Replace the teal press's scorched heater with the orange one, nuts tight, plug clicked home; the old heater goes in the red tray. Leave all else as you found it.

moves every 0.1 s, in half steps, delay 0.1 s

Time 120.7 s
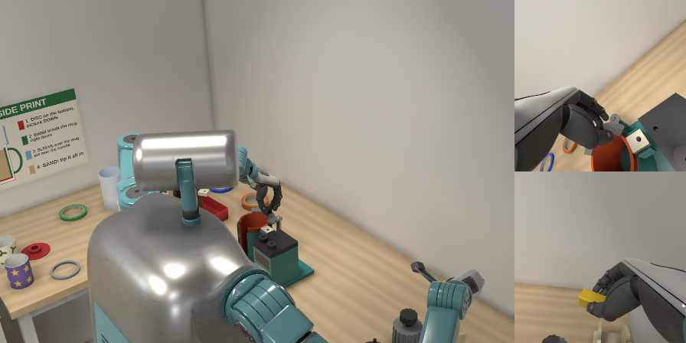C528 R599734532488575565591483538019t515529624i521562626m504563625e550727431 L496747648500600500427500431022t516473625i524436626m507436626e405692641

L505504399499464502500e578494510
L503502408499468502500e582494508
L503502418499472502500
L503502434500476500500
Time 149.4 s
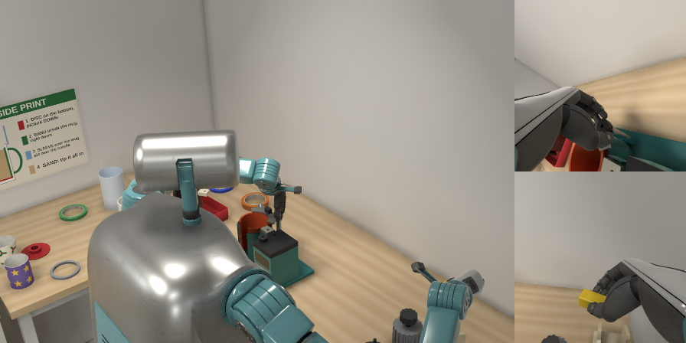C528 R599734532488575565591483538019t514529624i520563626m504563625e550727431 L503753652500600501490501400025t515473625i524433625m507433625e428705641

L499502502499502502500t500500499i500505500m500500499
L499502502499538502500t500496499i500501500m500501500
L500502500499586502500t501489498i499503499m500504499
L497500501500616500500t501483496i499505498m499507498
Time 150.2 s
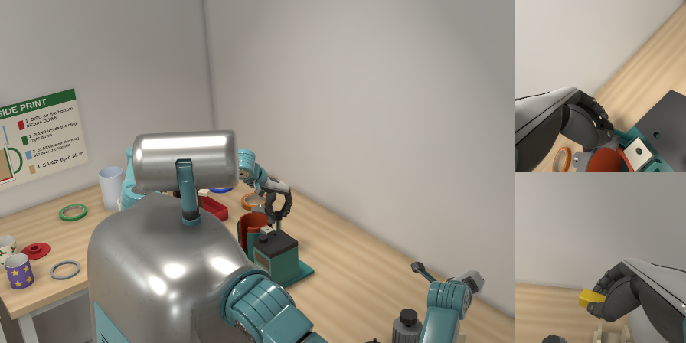C528 R599734532488575565591483538019t515529624i521562625m504562625e550727431 L503754652498600500412499453020t517471625i524436625m506435625e410701641

L501500503499586497500
L501500503500586500500
L501498503500588500500
L501498503500594500500
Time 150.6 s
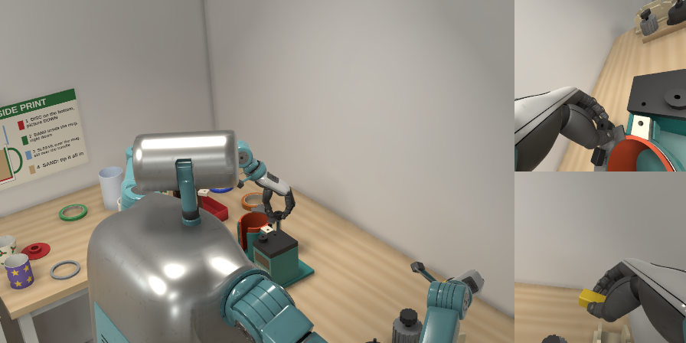C528 R599734532488575565591483538019t515529624i521562625m504562625e550727431 L503754652499600501401499513020t517471625i524437626m507435626e410700641

L501500503500602500500
L502500501500612500500
L502500501499620502500t498484496m499508497
L502498501497594501500t499493498i499503499m500504499
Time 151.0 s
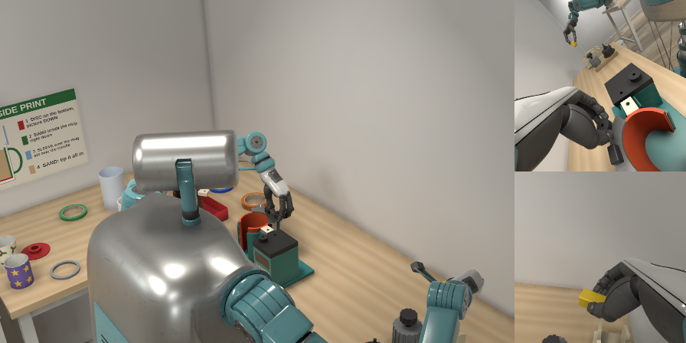C528 R599734532488575565591483538019t515529624i521562625m504562625e550727431 L503754652500600501436499577020t517470624i524436626m507435626e424704642

L503498499499548502500t500501500i500499500m501500500
Lm500499500
Lt499501500i500498500m500498500
L502500501500468500500t499501500i500498500m500498500
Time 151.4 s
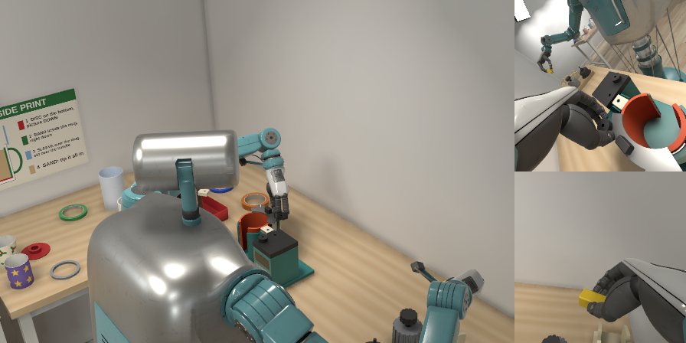C528 R599734532488575565591483538019t515529624i521562625m504562625e550727431 L503754652500600501464499593023t517473625i524435626m507434626e438704640

L502500501500420500500t499503500i500497500m500496500e411498513
L497500501500390500500t499503500i500496500
L496500498500384500500t499503500
L498500499501390498500t499501500
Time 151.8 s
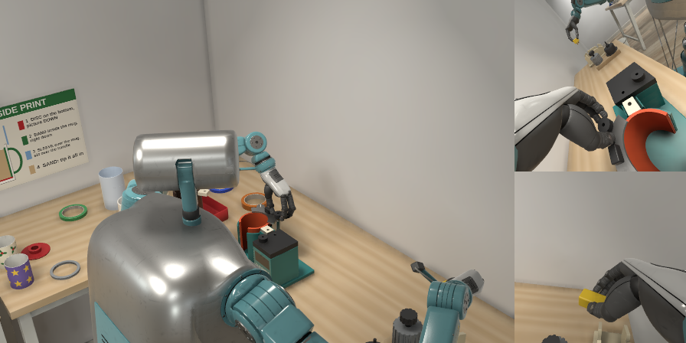C528 R599734532488575565591483538019t515529624i521562625m504562625e550727431 L503754653499600501419498559031t516476625i524431626m507430626e424704642

L499500497499400497500
L501498498499410497500
L501500498499412497500
L500500500501412498500
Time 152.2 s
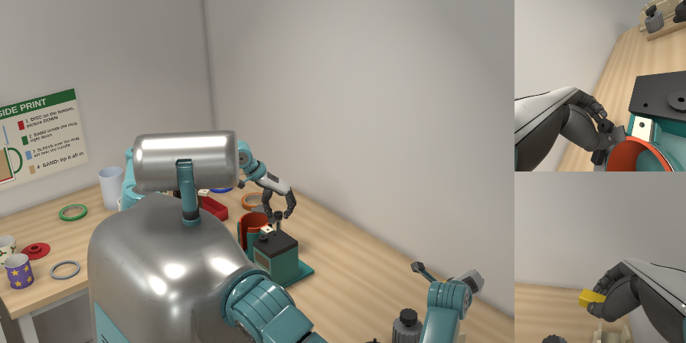C528 R599734532488575565591483538019t515529624i521562625m504562625e550727431 L503754652499600501400499493032t516477625i524430626m507430626e409701641

L500500500501410498500
L502500501500402500500
L502500501500390500500
L501498503501380498500e583512506
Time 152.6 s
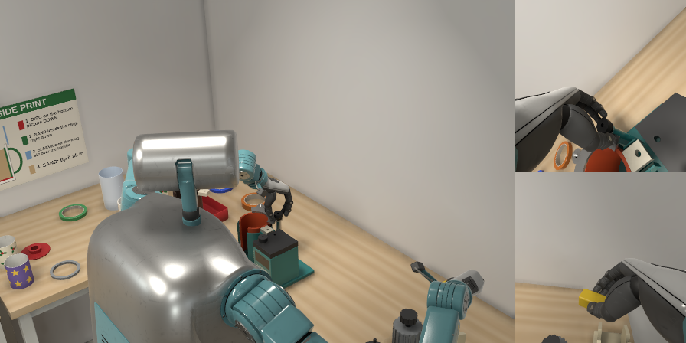C528 R599734532488575565591483538019t515529624i521562625m504562625e550727431 L503754652499600500426499433032t516477625i524430626m507430626e410702641

L501498503503376499500t499497500i499502500m500502500
L501498503503406499500t499493500i499506500m500506500
L501500498502454501500t500493500i500506500
Lt500496499i500506499m500506499
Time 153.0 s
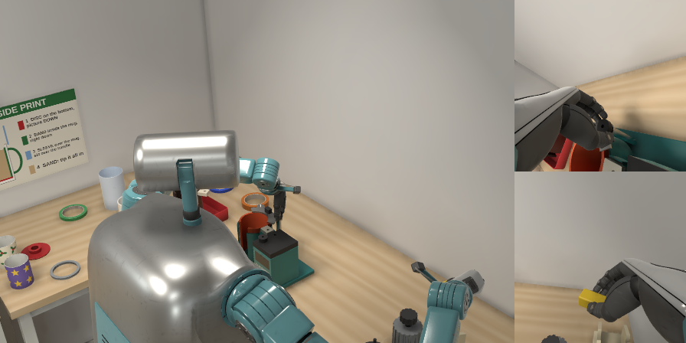C528 R599734532488575565591483538019t515529624i521562625m504562625e550727431 L503753652500600501489501401025t515473625i524434626m507434626e427705642

Lt500499499i500506500m500501499
L499502502499530502500t500493498i500503499m500503498
L500502500497578501500t501486497i499504499m499506498
L498500499497612501500t501482496i499506498m499508498e403478501
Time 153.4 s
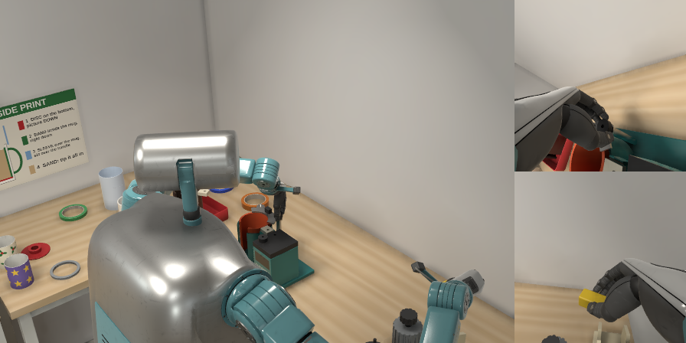C528 R599734532487575565591483538019t515529624i521562625m504562625e550727431 L503754652499600501477500403022t515473625i524437626m507435625e427705642

L498500499500622500500t501485496i499505498m500506498
L499500502500614500500t501484495i499507497m500508497e433476494
L499500502498602499500t501482495i498508498
L499500502498594499500i498508498
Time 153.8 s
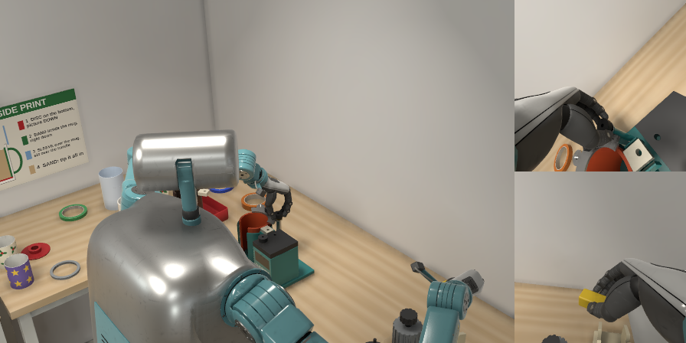C528 R599734532488575565591483538019t515529624i521562625m504562625e550727431 L503754652498600501413499450020t516471625i524436625m506436625e410701641

L501500503499588497500t500483495
L501500503498586499500i499509497
L501500503498586499500
L501500503500594500500
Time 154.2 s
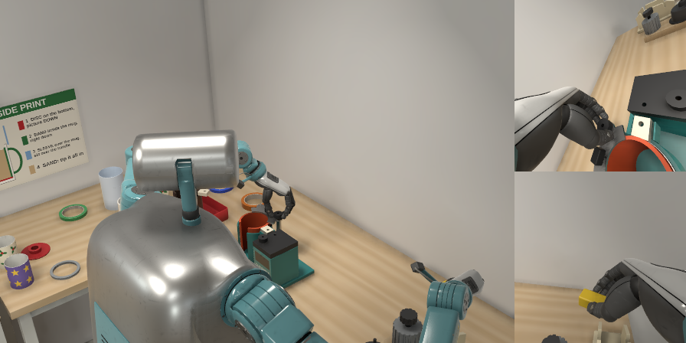C528 R599734532488575565591483538019t515529624i521562625m504562625e550727431 L503754652499600501401499511020t516471625i524436625m506436625e409701641

L502500501500604500500
L502500501499612502500e604508502
L502500501499618502500
L502498501497598501500
